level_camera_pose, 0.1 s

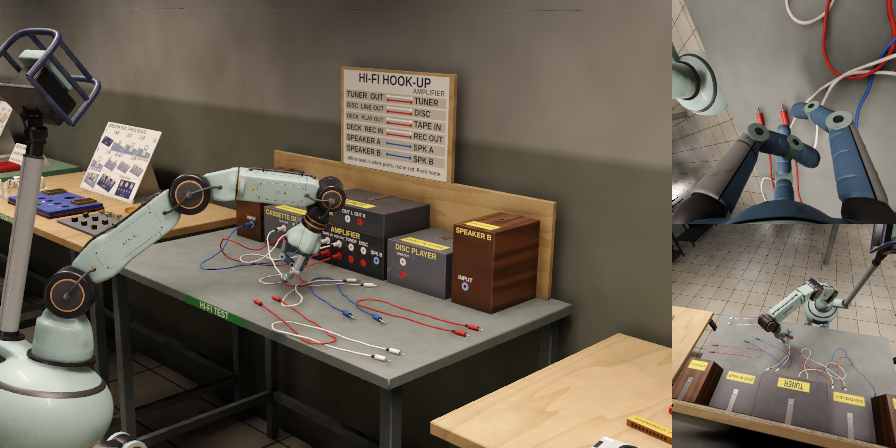R -135 679 2189, -48 87 12, 84 50 -21, 28, tips 0 29 102, 16 9 147, -17 9 146. Base. Camera 745, 0 24 97, 100 0 0
R466670797452587512584550479028t500500500i500500500m500500500 B500500500

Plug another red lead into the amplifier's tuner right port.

R468671790449581530570559459028
